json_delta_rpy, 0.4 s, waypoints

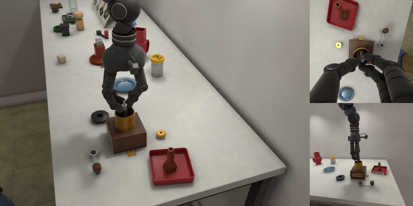R 685 -474 137, -6 -2 -100, -98 20 6, 1, tips 0 -14 177, 15 16 179, -15 3 175. Base. Camera 408 -1071 618, 43 68 -59, 85 -53 2

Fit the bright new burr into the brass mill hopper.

{"arm": {"position": {"x": 0.2, "y": 0.6, "z": 0.2}, "rotation": {"roll": 0.0, "pitch": 0.1, "yaw": 0.0}, "grip": 0.10, "thumb": {"thumb_x": 0.0, "thumb_y": -8.9, "thumb_z": -0.7}, "index": {"index_x": 0.0, "index_y": 9.7, "index_z": -1.0}, "middle": {"middle_x": 0.0, "middle_y": 12.6, "middle_z": 0.9}}}
